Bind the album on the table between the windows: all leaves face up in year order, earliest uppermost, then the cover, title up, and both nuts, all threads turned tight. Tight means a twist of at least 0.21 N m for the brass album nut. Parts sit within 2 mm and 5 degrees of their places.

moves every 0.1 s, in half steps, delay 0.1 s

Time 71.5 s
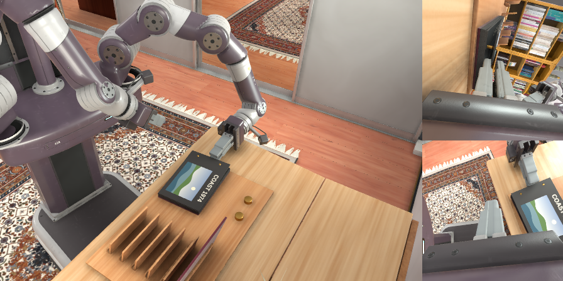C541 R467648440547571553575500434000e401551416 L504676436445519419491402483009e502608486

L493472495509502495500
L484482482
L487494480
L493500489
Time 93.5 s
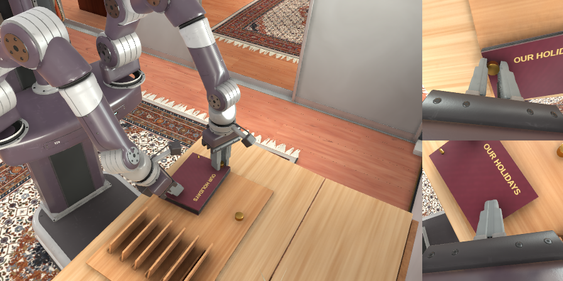C541 R480678405544582535562500421000e422572398 L508677428500600499421500439021e474568456

hold
L498502500500546500500
L498502500500592500500
L498502500500614500500
L498502500500614500500
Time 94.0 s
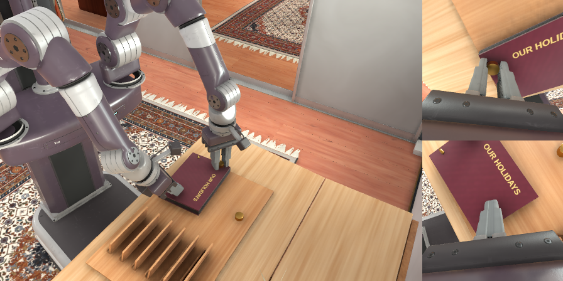C541 R480678405544582535562500421000e422572398 L508678428500600500406500467021e474568456

L498502500498614500500
L498502500498614502500
L498502500500614502500
L498502500498614502500
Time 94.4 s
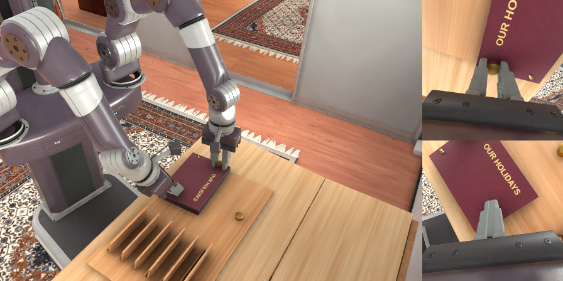C541 R480678405544582535562500421000e422572398 L508678428500600500412500547021e474568456

L498502500498614502500
L498502500500616502500
L498502500500616502500
L498502500500614502500
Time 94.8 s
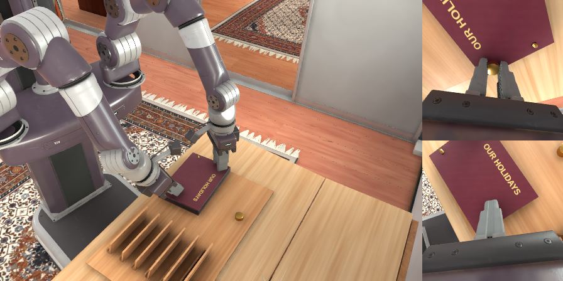C541 R480678405544582535562500421000e422572398 L508678428501600500476500597021e474568456

L498502500500614502500
L498502500499614504500
L498502502499614504500
L498502502500616502500
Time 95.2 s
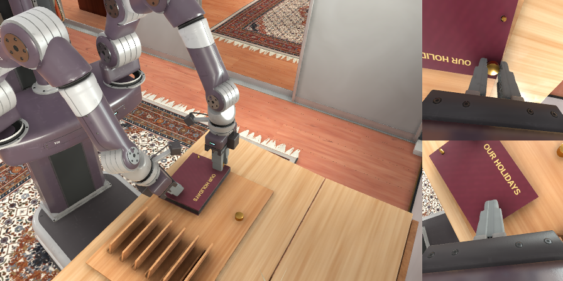C541 R480678405544582535562500421000e422572398 L508678428501600500556499583021e474568456

L498502502499616504500
L498502502499614504500
L498502502499614504500
L498502502499614504500
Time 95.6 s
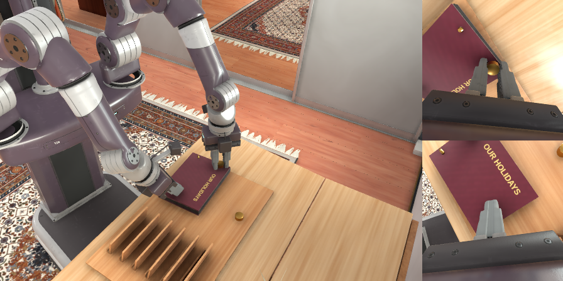C541 R480678405544582535562500421000e422572398 L508678428501600500599499514021e474568456

L498502502499614504500
L498502502499614504500
L498502502499614504500
L500502502502614502500
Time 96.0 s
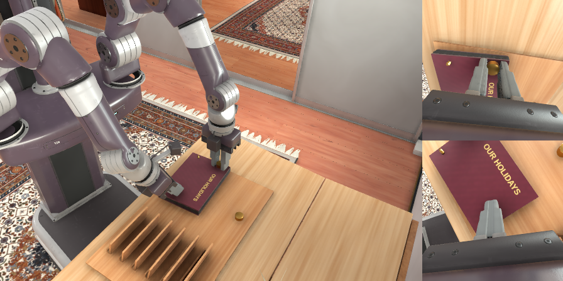C541 R480678405544582535562500421000e422572398 L508678428501600499577499436021e474568456

L500502500502616502500
L500502500500616502500
L500502500500614502500
L500502500500606502500
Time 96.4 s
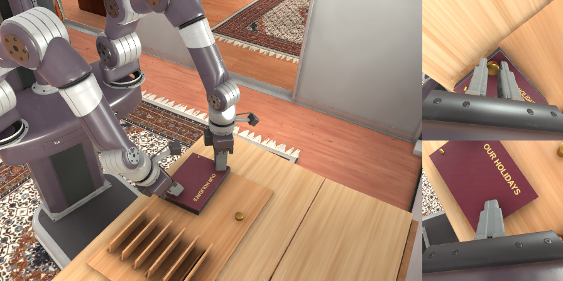C541 R480678405545582535562500421000e422572398 L508678428500600499504499400021e474569456

L500502500500568502500
L500502500500528500500
hold
hold
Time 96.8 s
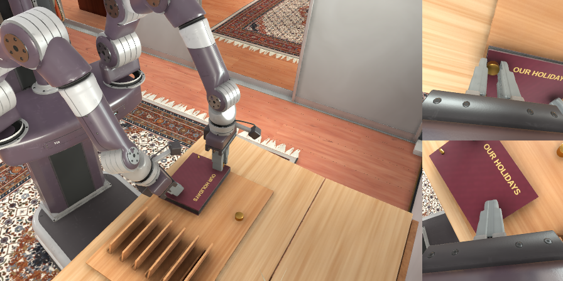C541 R480678405545582535562500421000e422572398 L508678428500600500454500411021e474569456

L500502500500498500510
hold
hold
hold
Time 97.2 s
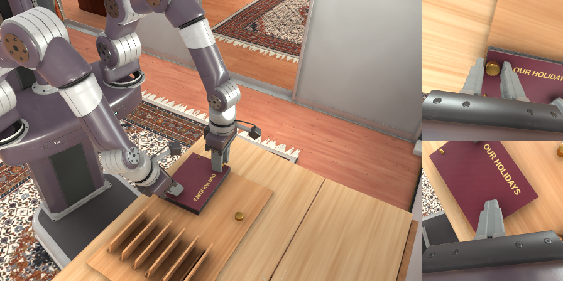C541 R480678405544582535562500421000e422572398 L508678428500600500454500411031e474569456

L498502500500492500500
L498502500500454500500
L498502502500412500500
L498500502502390500500
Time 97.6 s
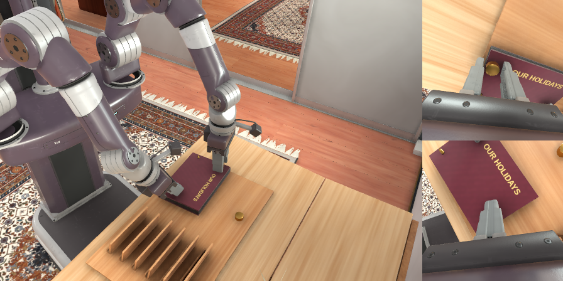C541 R480678405544582535562500421000e422572398 L508678428500600499475499403031e474569456

L498500500502386500500
L500502500502386498500
L500502500500386498500
L498502500500386500500
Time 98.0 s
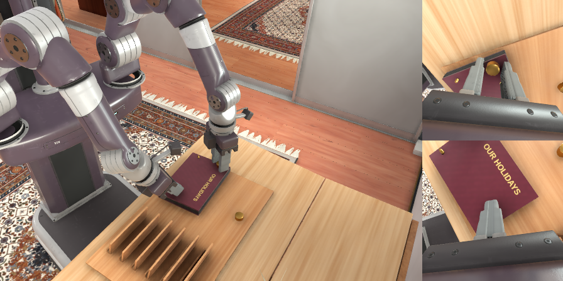C541 R480678405544582535562500421000e422572398 L508678428500600500554500416031e474569456

L498500500500386500500
L500500500502384500500
L500500500502384500500
L498502500502386500500
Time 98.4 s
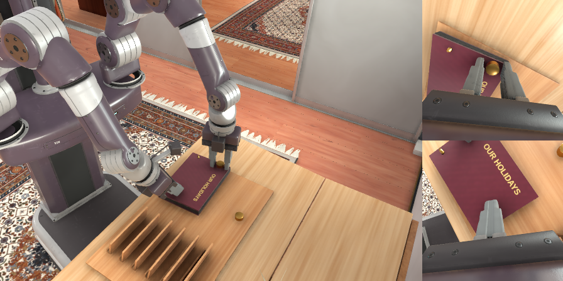C541 R480678405544582535562500421000e422572398 L508678428500600500599500485031e474569456

L498502500500386500500
L498502500500386498500
L500500502500386498500
L500500502502386500500
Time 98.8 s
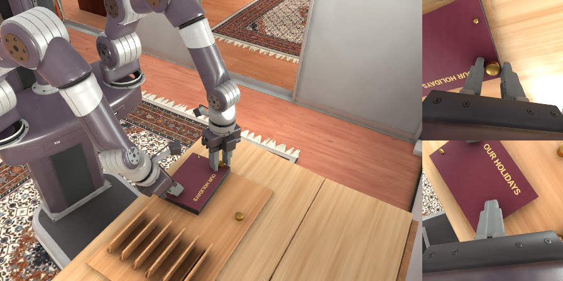C541 R480678405544582535562500421000e422572398 L508678428500600500578500562031e474569456

L498502500500384500500
L498502500500384500500
L498502500500386500500
L500500500500386500500
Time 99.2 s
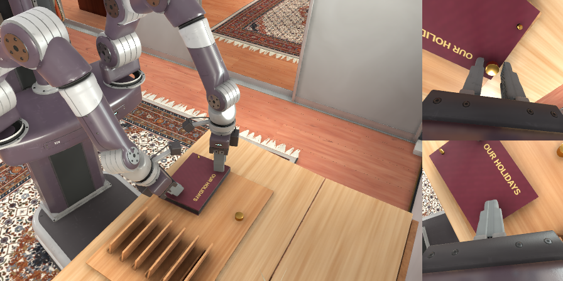C541 R480678405544582535562500421000e422572398 L508677428500600500506500600031e474569456

L500500500502386500500
L500500500502386500500
L498502500500386498500
L498502500500384498500
